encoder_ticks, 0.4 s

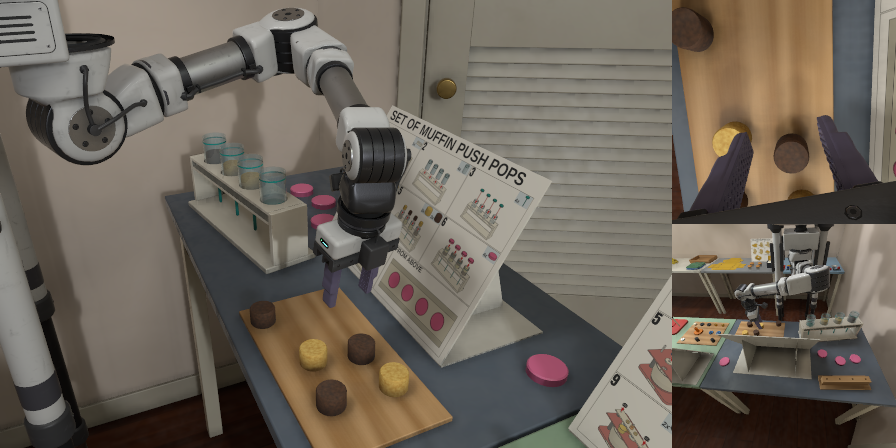R joints -14 103 99 120 79 88 -20, 530 -251 101, -3 21 -98, 99 11 -1, 53. Torso joints 607. Base. Camera 187 -840 550, 43 78 -45, 88 -48 0
1891,3215,3172,3413,2942,3045,1818,53,607,0,0,2048

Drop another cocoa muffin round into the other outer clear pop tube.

1978,3172,3223,3343,2985,3018,1801,53,607,0,0,2048
